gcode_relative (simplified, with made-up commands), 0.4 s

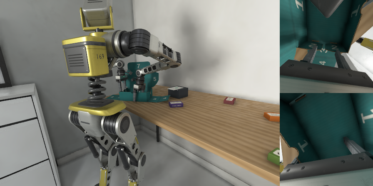R 390 -8 16, 1 17 -99, 100 -8 -1, 109. L 394 143 84, 1 0 -100, -100 -1 -1, 60. Base. Camera -520 -507 326, 85 46 -25, 46 -89 -6

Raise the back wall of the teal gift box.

T1 G91 G1 X0.0 Y0.0 Z0.0 A0.0 B0.0 C0.0 S110.0
T2 G91 G1 X7.8 Y2.6 Z-0.3 A-0.1 B-0.3 C-2.8 S61.0
